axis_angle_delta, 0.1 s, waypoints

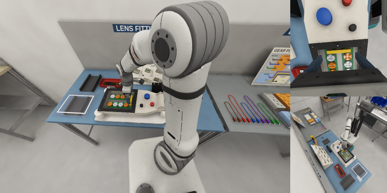R 432 182 126, 1 0 -100, -98 19 -1, 102. Base. Head -8 51. Camera -1 139 641, 62 -9 -78, -14 -99 0

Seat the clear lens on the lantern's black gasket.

position: -0.6 3.7 0.5; rotation: -0.18 -0.98 0.00 5.3; gripper: 9.4
base: 0.1 0.0 0.0
head: 0.7 -0.2
